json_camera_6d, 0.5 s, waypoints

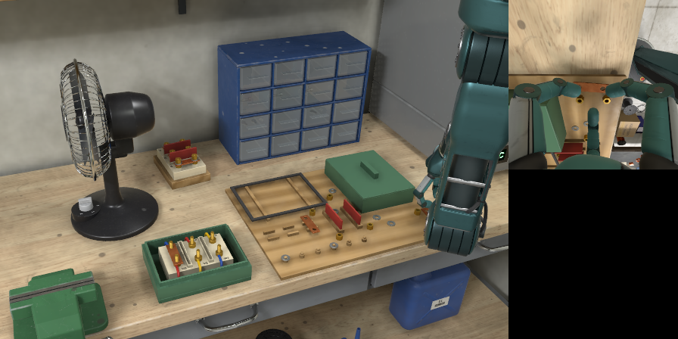R 446 86 1367, -2 85 52, -13 52 -84, 41, tips 0 -29 136, 25 14 136, -25 14 136. Base. Camera 833, 2 -85 -53
{"arm": {"position": [0.446, 0.086, 1.367], "rotation": [0.991, 0.087, -0.104, -0.134, 0.518, -0.845], "gripper": 0.041, "thumb": [0.000, -0.029, 0.136], "index": [0.025, 0.014, 0.136], "middle": [-0.025, 0.014, 0.136]}, "base": [0.000, 0.000, 0.000]}

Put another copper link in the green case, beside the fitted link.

{"arm": {"position": [0.448, 0.119, 1.389], "rotation": [0.991, 0.087, -0.106, -0.136, 0.522, -0.842], "gripper": 0.041, "thumb": [0.000, -0.029, 0.137], "index": [0.025, 0.015, 0.136], "middle": [-0.025, 0.015, 0.136]}, "base": [0.000, 0.000, 0.000]}
